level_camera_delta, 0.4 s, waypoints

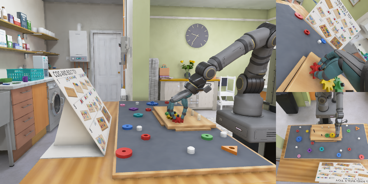R 166 209 742, 0 100 0, -100 0 8, 20, tips 12 21 105, 18 53 106, 3 54 105. Base. Camera 265, 0 14 99, 100 -1 0

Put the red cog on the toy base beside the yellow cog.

R497481504500499500520t500490500i500512500m500512500
